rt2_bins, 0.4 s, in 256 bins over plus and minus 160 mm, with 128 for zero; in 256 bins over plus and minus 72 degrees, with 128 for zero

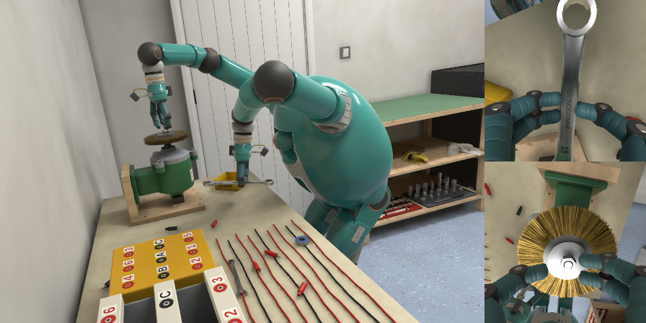R 568 9 1075, -1 -1 -100, 20 -98 1, 34, tips 0 -28 129, 12 23 130, -12 23 130. L 360 111 868, 12 -8 -99, 35 93 -3, 14, tips 0 19 130, 12 -11 132, -12 -12 131. Base. Camera 631 1170 1282, -25 -92 -29, -95 29 -12

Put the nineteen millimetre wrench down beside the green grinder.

0 128 129 128 129 128 128 195 128 130 128 128 128 128 128 128 128 129 130 100 128 128 129 255 128 128 128 128 128 128 128 128 128 128 128 128
